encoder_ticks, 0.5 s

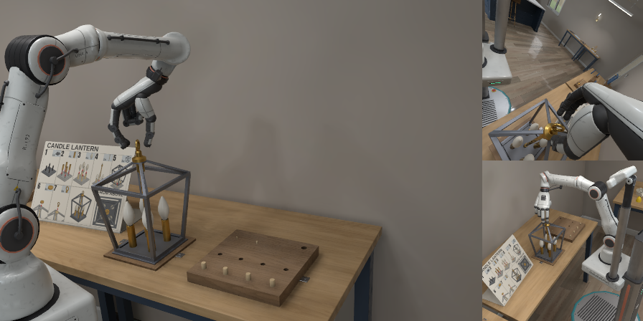R joints -8 19 79 -9 122 -158, 529 178 324, 0 0 -100, -56 83 0, 48, tips 21 32 177, 33 101 178, 9 101 178, -14 57 94, -30 55 85. Torso joints 576. Base. Camera -231 -965 680, 69 65 -31, 67 -74 -6
1957,2266,2947,1947,3437,246,48,21,32,177,33,101,178,9,101,178,-14,57,94,-30,55,85,576,0,0,2048

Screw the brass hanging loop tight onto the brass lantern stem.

1961,2264,2949,1944,3440,241,31,21,41,177,33,91,178,9,92,178,-14,57,94,-30,55,84,576,0,0,2048
